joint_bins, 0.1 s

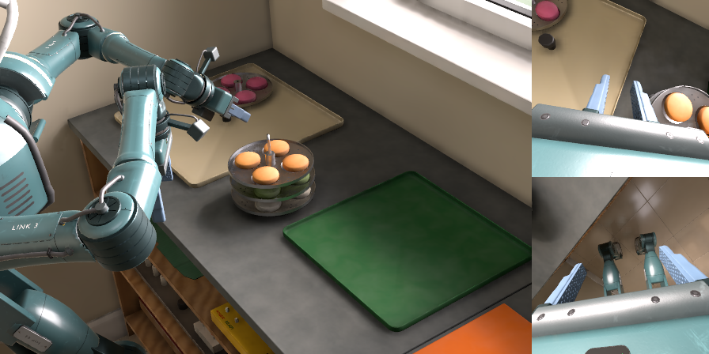R joints 100 16 -78 107 -77 101 -87, 353 0 994, 0 0 -100, 0 -100 0, 110. L joints 66 80 -73 125 -142 87 91, 453 436 895, 51 49 -71, 70 -72 1, 32. Torso joints 310. Base. Camera 619 -1212 1824, -6 83 -55, 100 1 -9

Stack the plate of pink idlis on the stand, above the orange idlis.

128 128 128 128 128 128 128 255 124 135 128 120 128 118 126 75 128 128 128 128
